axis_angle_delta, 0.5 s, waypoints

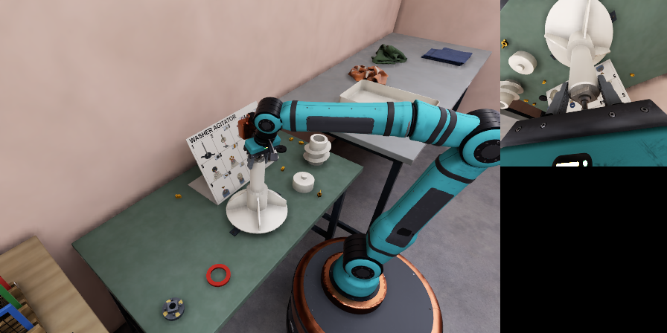R 476 106 261, 24 -11 -96, 41 91 0, 52. Base. Camera 28 799 921, 44 -63 -64, -82 -57 0

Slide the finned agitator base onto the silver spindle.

position: -0.1 0.1 -0.9; rotation: 0.10 0.99 -0.02 0.1; gripper: 4.2
